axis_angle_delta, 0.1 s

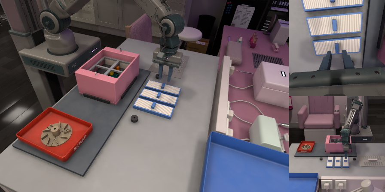R 671 -91 930, 0 0 -100, -100 0 0, 28. Base. Camera 804 -760 1399, -24 72 -65, 94 35 5

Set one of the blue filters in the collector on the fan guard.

position: -0.1 -0.1 -1.9
base: 0.0 0.0 0.0
